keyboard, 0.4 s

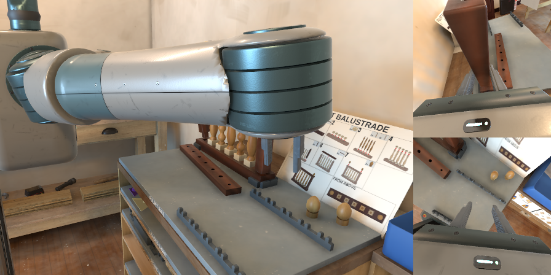R 187 279 703, 15 97 21, 82 0 -57, 60. L -16 296 1374, 48 54 -69, -86 12 -50, 40. Base. Camera 497, 1 30 95, 100 -3 0

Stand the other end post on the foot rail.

L> a1 f7 s2 x14
